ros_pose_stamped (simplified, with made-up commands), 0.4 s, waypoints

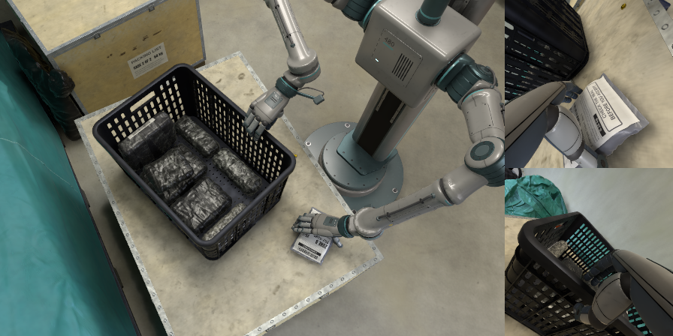R 558 -101 262, 24 -8 -97, 97 9 23, 42, tips 15 19 122, 21 76 123, 4 76 123, -12 77 119, -28 78 107. L 570 198 16, 23 8 -97, -35 94 -1, 93, tips 15 28 112, 21 -121 107, 4 -123 111, -13 -123 108, -30 -117 85. Camera 975 313 1256, -29 -31 -90, -76 65 2
right_pose: {position: {x: 0.5584, y: -0.1009, z: 0.2621}, orientation: {x: 0.674, y: 0.728, z: 0.052, w: 0.114}}
right_gripper: {position: 0.0418}
right_thumb: {thumb_x: 0.0152, thumb_y: 0.0195, thumb_z: 0.1219}
right_index: {index_x: 0.0212, index_y: 0.0762, index_z: 0.1229}
right_middle: {middle_x: 0.0041, middle_y: 0.0763, middle_z: 0.1229}
right_ring: {ring_x: -0.0124, ring_y: 0.0769, ring_z: 0.1193}
right_little: {little_x: -0.0279, little_y: 0.0783, little_z: 0.1071}
left_pose: {position: {x: 0.5701, y: 0.1978, z: 0.0163}, orientation: {x: -0.175, y: 0.977, z: 0.018, w: 0.119}}
left_gripper: {position: 0.0931}
left_thumb: {thumb_x: 0.0149, thumb_y: 0.0280, thumb_z: 0.1120}
left_index: {index_x: 0.0213, index_y: -0.1209, index_z: 0.1073}
left_middle: {middle_x: 0.0038, middle_y: -0.1230, middle_z: 0.1111}
left_ring: {ring_x: -0.0126, ring_y: -0.1229, ring_z: 0.1077}
left_little: {little_x: -0.0298, little_y: -0.1173, little_z: 0.0853}

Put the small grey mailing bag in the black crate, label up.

right_pose: {position: {x: 0.5575, y: -0.1008, z: 0.2599}, orientation: {x: 0.674, y: 0.728, z: 0.052, w: 0.114}}
right_gripper: {position: 0.0421}
right_thumb: {thumb_x: 0.0152, thumb_y: 0.0191, thumb_z: 0.1219}
right_index: {index_x: 0.0212, index_y: 0.0763, index_z: 0.1229}
right_middle: {middle_x: 0.0041, middle_y: 0.0768, middle_z: 0.1229}
right_ring: {ring_x: -0.0125, ring_y: 0.0761, ring_z: 0.1193}
left_pose: {position: {x: 0.5699, y: 0.1978, z: 0.0127}, orientation: {x: -0.175, y: 0.977, z: 0.018, w: 0.119}}
left_thumb: {thumb_x: 0.0156, thumb_y: 0.0276, thumb_z: 0.1115}
left_index: {index_x: 0.0212, index_y: -0.1209, index_z: 0.1073}
left_middle: {middle_x: 0.0038, middle_y: -0.1230, middle_z: 0.1112}
left_ring: {ring_x: -0.0126, ring_y: -0.1235, ring_z: 0.1079}
left_little: {little_x: -0.0300, little_y: -0.1176, little_z: 0.0851}
